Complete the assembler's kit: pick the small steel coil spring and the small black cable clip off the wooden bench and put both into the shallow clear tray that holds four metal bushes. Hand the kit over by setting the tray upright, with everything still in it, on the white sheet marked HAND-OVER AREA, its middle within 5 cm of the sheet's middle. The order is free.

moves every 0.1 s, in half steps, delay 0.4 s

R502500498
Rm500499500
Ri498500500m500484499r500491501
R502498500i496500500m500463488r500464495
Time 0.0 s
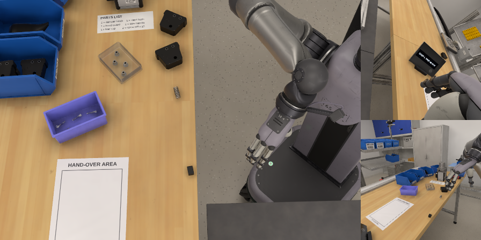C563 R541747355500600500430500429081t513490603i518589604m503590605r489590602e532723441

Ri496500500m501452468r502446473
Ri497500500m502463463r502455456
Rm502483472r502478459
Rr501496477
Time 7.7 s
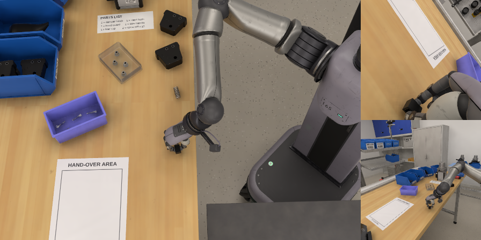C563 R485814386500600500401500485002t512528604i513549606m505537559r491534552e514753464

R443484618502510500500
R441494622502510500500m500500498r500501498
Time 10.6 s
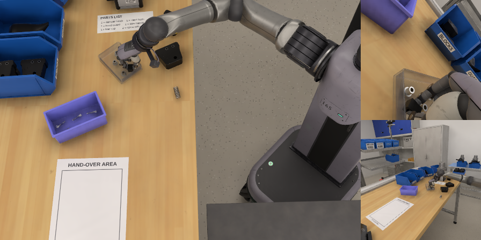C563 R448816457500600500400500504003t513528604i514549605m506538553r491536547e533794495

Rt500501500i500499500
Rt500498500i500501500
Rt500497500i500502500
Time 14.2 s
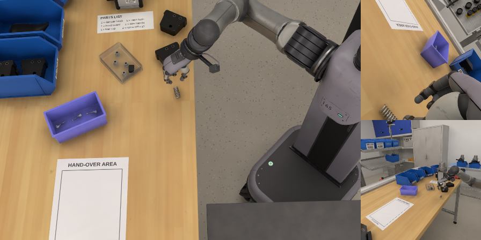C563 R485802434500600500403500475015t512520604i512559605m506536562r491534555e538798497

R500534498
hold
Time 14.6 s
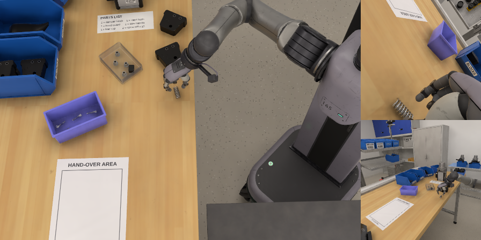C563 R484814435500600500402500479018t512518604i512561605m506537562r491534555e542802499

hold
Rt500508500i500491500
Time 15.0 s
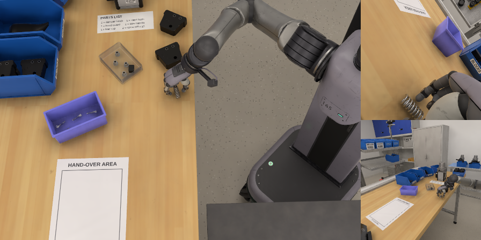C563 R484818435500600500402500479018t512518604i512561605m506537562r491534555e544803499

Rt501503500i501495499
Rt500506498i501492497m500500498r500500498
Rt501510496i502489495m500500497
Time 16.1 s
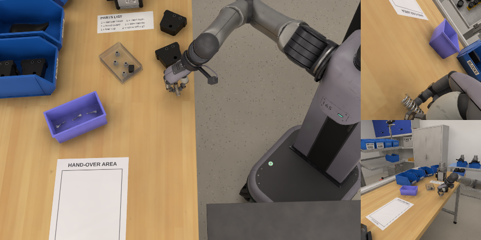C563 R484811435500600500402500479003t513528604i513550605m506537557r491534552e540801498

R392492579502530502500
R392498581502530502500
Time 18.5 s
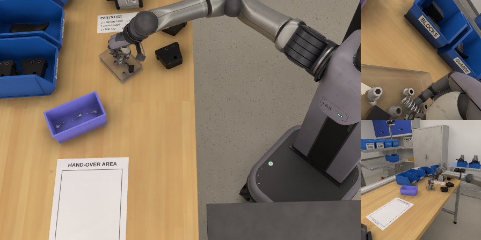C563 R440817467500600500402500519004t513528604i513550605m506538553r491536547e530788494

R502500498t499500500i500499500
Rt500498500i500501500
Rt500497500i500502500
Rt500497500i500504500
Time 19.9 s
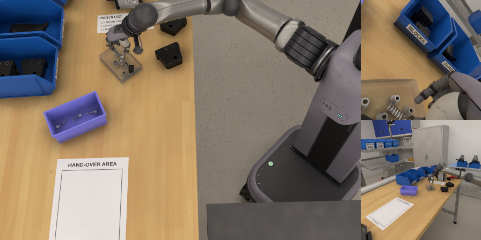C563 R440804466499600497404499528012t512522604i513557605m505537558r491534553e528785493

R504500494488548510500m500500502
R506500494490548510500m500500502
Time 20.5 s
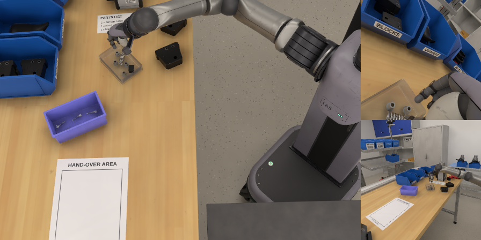C563 R441803465489599489423498564013t512522604i513558605m505537561r491534555e527783492

R506498492494548514500
R506500492494548514500
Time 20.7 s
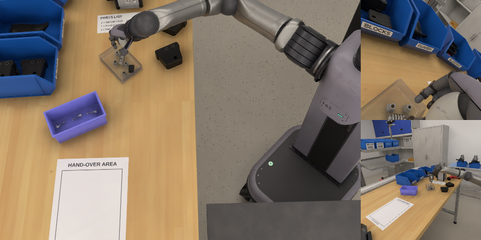C563 R441803465484598488433498574013t512522604i513558605m505537562r491534555e526782491

R506498490496548514500
R504498490496548514500
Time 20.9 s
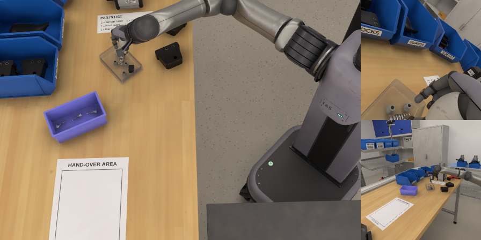C563 R441803464479597488444498583013t512522604i513558605m505537562r491534555e525781491

R504498490498548514500
R504498492498548514500
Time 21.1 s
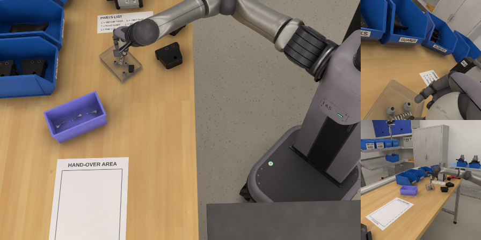C563 R441803464475596490453497588013t512522604i513558605m505537562r491534555e525780490

R506500492500546514500
R506498490500546516500
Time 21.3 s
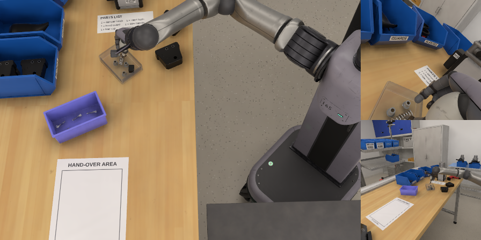C563 R442803463468595493469497595013t512522604i513558605m505537562r491534555e523777488

R506500490502548516500
R504498490502548516500
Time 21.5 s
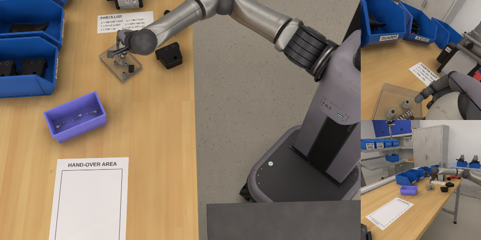C563 R442803462464593497483496598013t512522604i513558605m505537562r491534555e521775486

R504500490504548514500
R504500490504548514500
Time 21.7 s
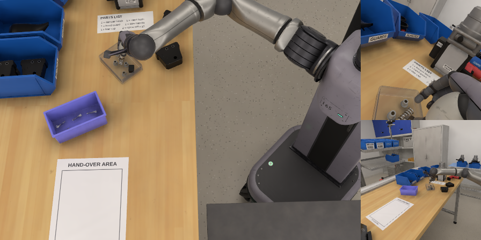C563 R442803462460592502496496600013t512522604i513558605m505537562r491534555e520772484

R504500490506548514500
R504498490506548514500
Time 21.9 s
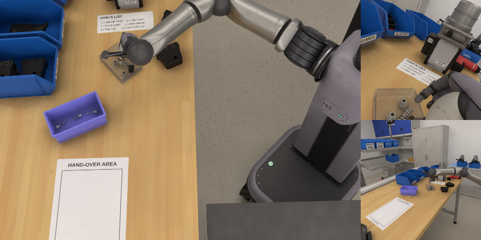C563 R442803462457590507507495600013t512522604i513558605m505537562r491534555e519771482

R504498488508548512500e478476437
R504498488508546512500e478472431
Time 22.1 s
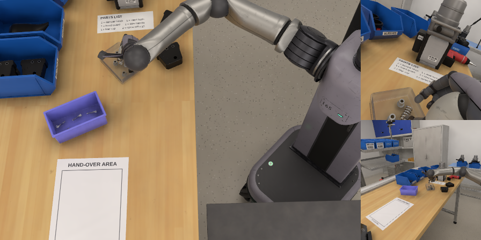C563 R442803461454588516524495597013t512522604i513558605m505537562r491534555e516767476

R504500488510546512500e480472423
R504498490510548512500e482478416
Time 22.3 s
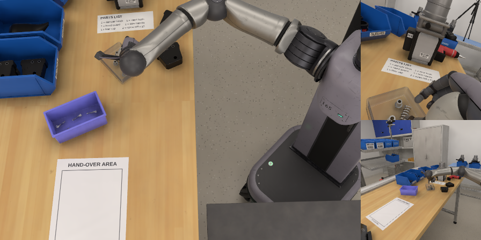C563 R442803461454585524538494592013t512522604i513558605m505537562r491534555e514765472

R502498490510546512500e482490412
R502496490508540510500e484498418
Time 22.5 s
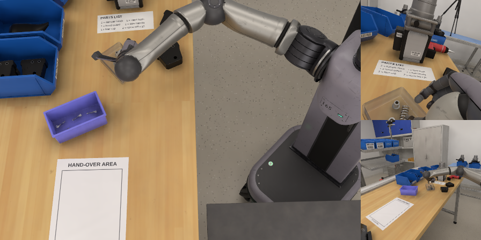C563 R442803460455583532550494586013t512522604i513558605m505537562r491534555e512763466

R502498492508532508500e488506430
R502498494504520504500
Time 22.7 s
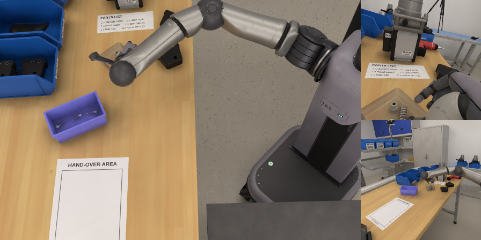C563 R442803459457581541562493578013t512522604i513558605m505537562r491534555e510761459

hold
hold
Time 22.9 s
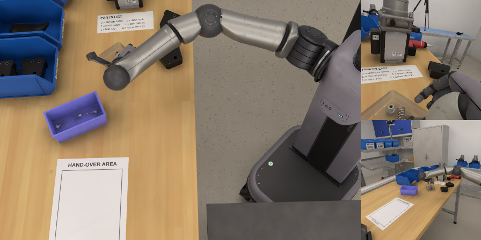C563 R442803459460579547570493572013t512522604i513558605m505537562r491534555e510760456

hold
hold
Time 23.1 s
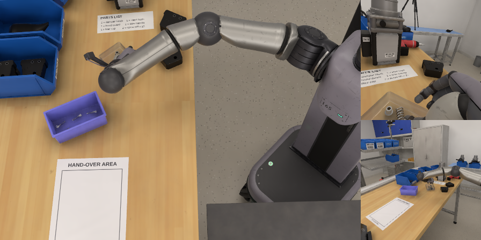C563 R442803458463577553577493564013t512522604i513558605m505537562r491534555e508761447

hold
hold
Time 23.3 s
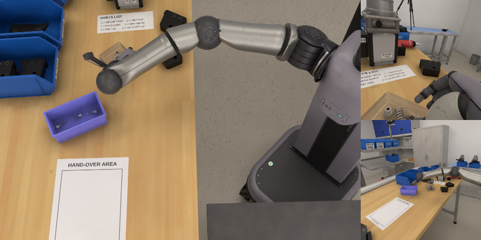C563 R442803458464577553578493563013t512522604i513558605m505537562r491534555e508761446

R504496502
R504496504
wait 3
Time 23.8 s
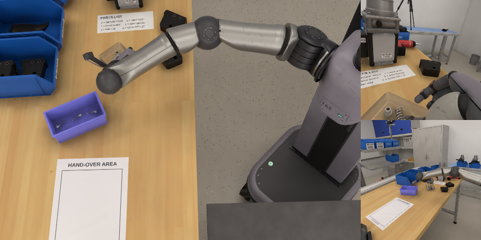C563 R442803458464577553577493563013t512522604i513558605m505537562r491534555e508761447

hold
Rt500498501i500503501m500500501
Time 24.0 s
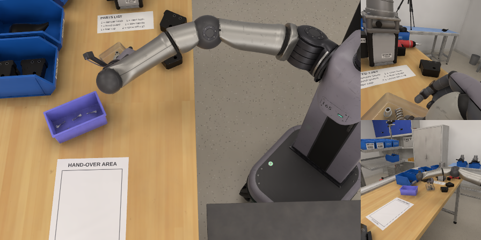C563 R443803459464577553577493563013t512522604i513558605m505537562r491534555e508761447

Rt500486502i499517500m500502508r500500505
Rt499468498i500535494m498523529r499508525
Rt500457490i502541489m496555533r498540541
Rt499461485i505534487m498568520r498564532
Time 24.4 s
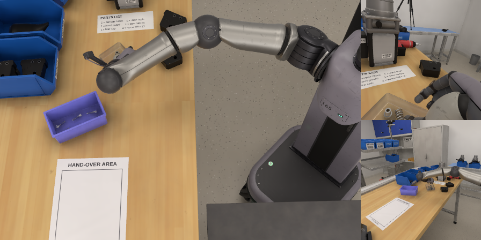C563 R442803459464577553577493563013t512521604i513558605m505537562r491534555e508761447

Rt499475485i505522488m500552502r499565511
Rt501488491
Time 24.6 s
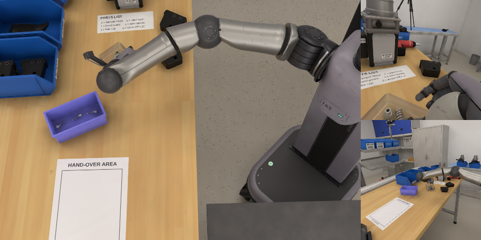C563 R442803459464577553577493563034t512509606i512573605m505539573r491533562e508761447

Rm501511495
Rt501498498r500510494
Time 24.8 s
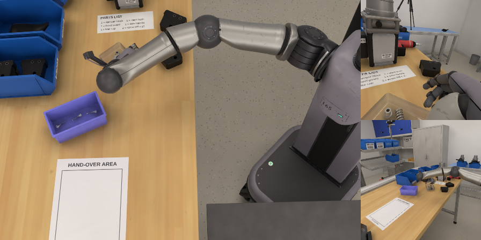C563 R442803459464577553577493563081t512487602i513595599m502568597r490551590e508761447

R502508500t500505505i500490508m500493507r500494506
R502528500t500512509i500487510m500489509r500491508e498508492
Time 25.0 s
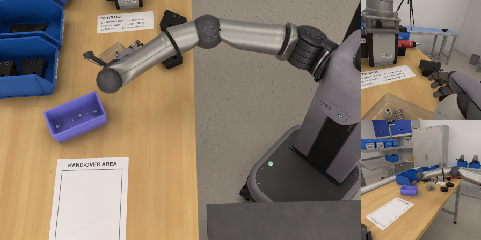C563 R442803459464577553577493563081t511472592i517607592m503603594r489596595e508761447

R500546500i500487509m500488509r500489508e496518488
R500554500t500509506m500494504e496520486
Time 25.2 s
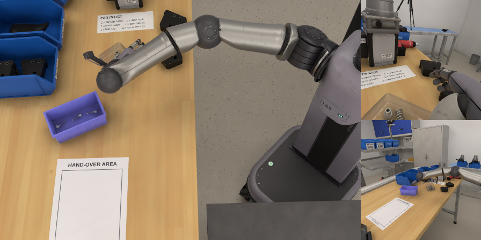C563 R443803459464577553577493563081t513469590i518610590m503608592r489605591e508761447

R502552500i500495503m500495503r500496502
R502544502t500504502
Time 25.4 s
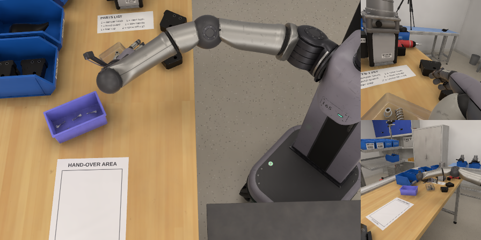C563 R442805459464577553577493563081t512474594i518603596m503603597r489602595e508762447

R504532500t500501501i500496502m500496502
Rt501501500i500499500m500499500
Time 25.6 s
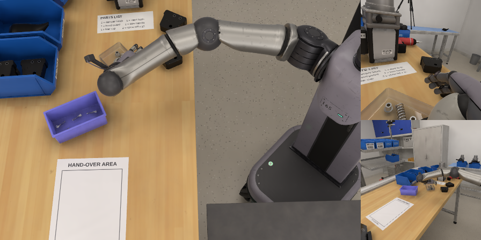C563 R442809459464577553577493563081t512480599i518597600m503598601r489597598e508763446

Rt500501500
R502500500t500500499
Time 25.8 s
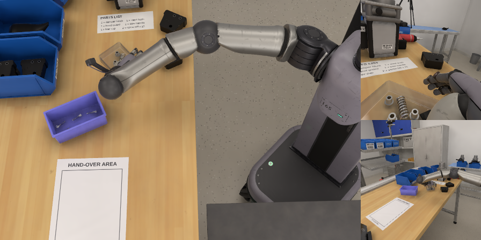C563 R442813459464577553577493563081t512483600i518595601m503596602r489596599e508764445

Rt500501500
hold
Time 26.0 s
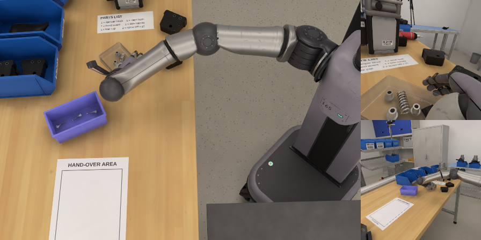C563 R442816459464576553577493563081t513484601i518593602m503594603r489594600e507766445

Rt500503502i500498502m500497502r500497502
Rt500511504i500490504m500489503r500489503
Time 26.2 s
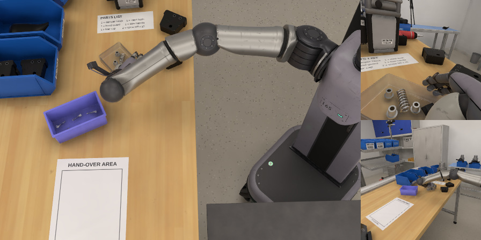C563 R442816459464577553577493563081t513485601i518594601m503595602r489594600e507766445

Ri500488504m500489503r500489502
Rt500504501i500496502m500501500r500495501
Rt500508501i500497501m500503499r500499501
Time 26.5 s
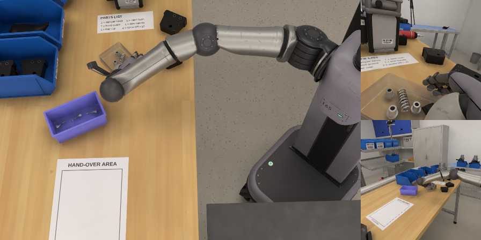C563 R442816459464577553577493563081t513485601i518594601m503595602r489594600e507766445

Rt500518503i500492502m500499500r500501500
R502494500t500525503i500485503m500494501r500496501
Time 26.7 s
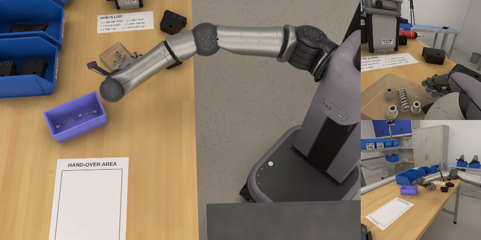C563 R442816459464577553577493563081t513490603i518587604m503587605r490587602e507766445

R502474500
R502450496500498500500t500531503i499479503m500489501r500495501
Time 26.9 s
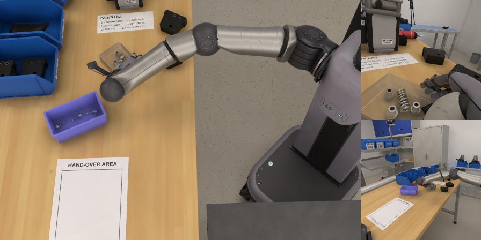C563 R442816459464577553577493563081t513491603i518589604m503590604r489587602e507766445

R499426480500488500500i499481502
R499416458500478502500m500492501e514442498
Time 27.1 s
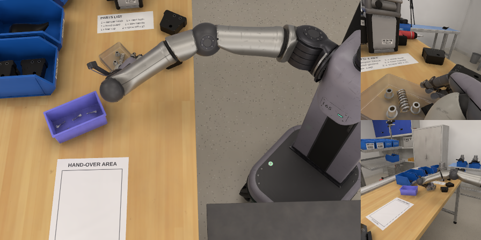C563 R442816459464577553577493563081t513492603i518587605m503587605r489587602e507766445

R496418438500466502500m501492500e518430486
R494428426502460502500e519434479
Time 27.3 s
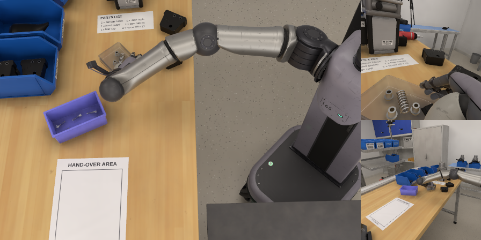C563 R442813459464577553577493563081t513492603i518586605m503585605r489586602e508764445

R494436420502458500500e519444479
R492444418500456500500
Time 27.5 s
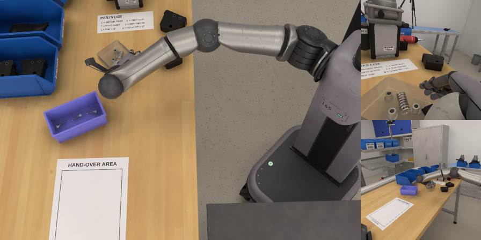C563 R442806456461577551574493567081t513492604i518586605m503585605r489586602e509760445

R492454418500456500500
R492464418500454500500
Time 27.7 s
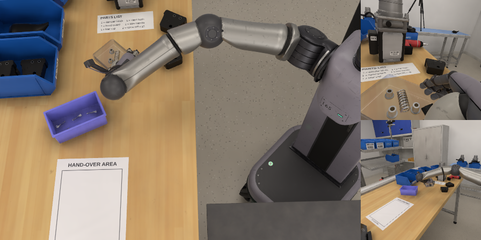C563 R441801452457576548568494573081t513492604i518586605m503586605r489586602e509757445

R494478418500454500500
R494488418500454500500
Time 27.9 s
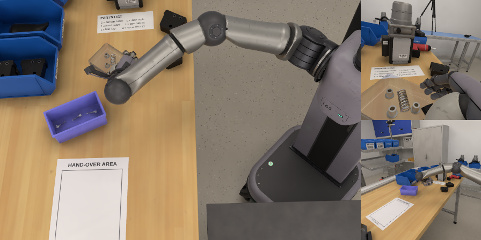C563 R440796445451576542559493581081t513492604i518586605m503586605r489586602e511752443

R494496420500454500500
R494500420500454502500
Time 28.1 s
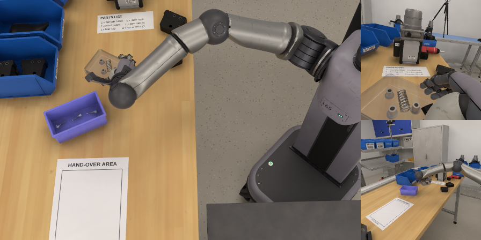C563 R439792436445576534545493589081t513492604i518586605m503586605r489586602e513747441

R496502420500454500500
R496502420498454500500
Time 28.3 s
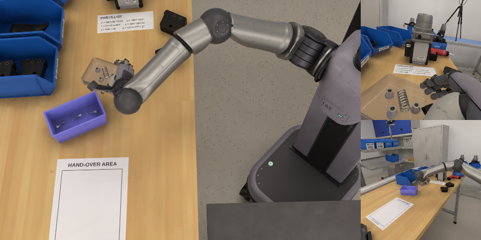C563 R438791429441577526533493594081t513492604i518586605m503586605r489586602e514745440

R494500418498454500500
R494500420500454500500
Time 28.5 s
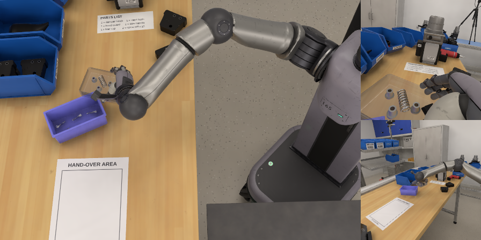C563 R437791422438576518520493598081t513492604i518586605m503586605r489586602e515744439

R492500420500454502500i499481502r501495501
R494502420500454500500
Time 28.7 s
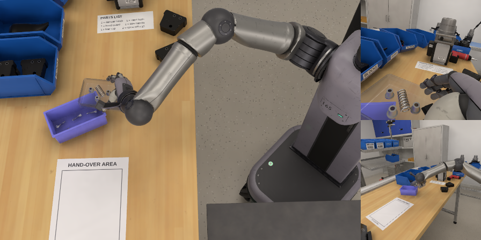C563 R436792415436577510507493599081t513492604i518586605m503586605r489586602e515744438

R492502420500454500500
R492502420500454500500
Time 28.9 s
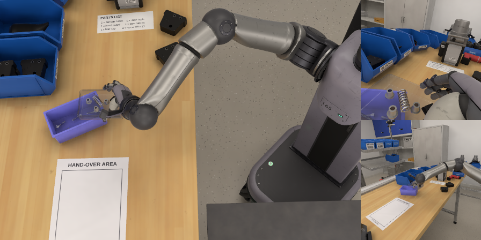C563 R436792408436577501494493600081t513492604i518586605m503586605r489586602e515743437

R492500420500454502500
R492500420498454502500
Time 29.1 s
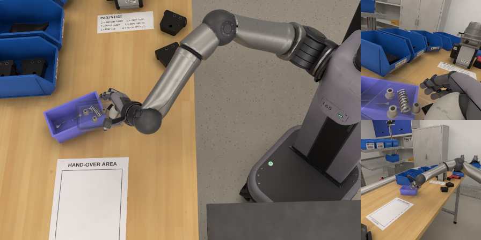C563 R435792401436576493480493598081t513492604i517586604m503586605r489586602e516743436

R492500420498454500500
R492502420500454500500
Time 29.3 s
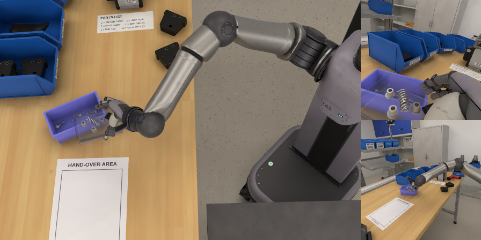C563 R434792396437577487471493595081t513492604i517586604m503586605r489586602e516743436

R492502420500454500500t499530502m500490501
R492500420500454502500
